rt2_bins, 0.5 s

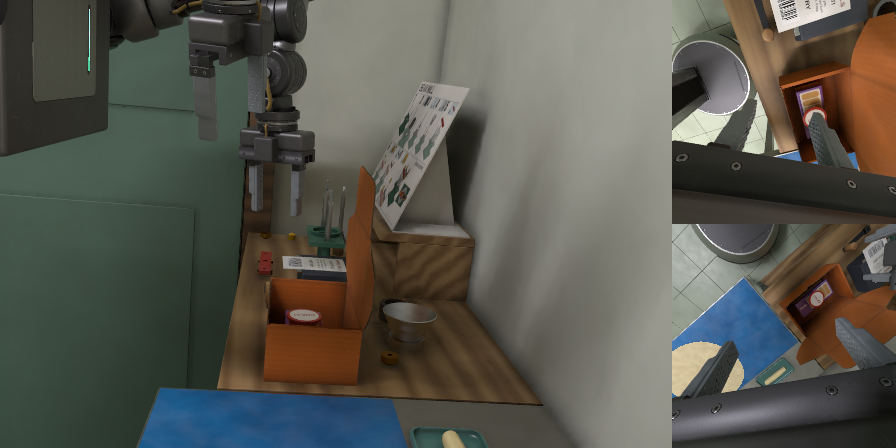R 398 -160 1191, 4 23 -97, 32 92 23, 110. L 436 79 1034, 6 3 -100, 92 -39 5, 60. Base. Camera 525 -962 1259, 1 97 -23, 100 1 9

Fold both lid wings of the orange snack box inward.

0 142 127 122 124 126 148 0 129 141 137 134 132 60 123 128 128 128
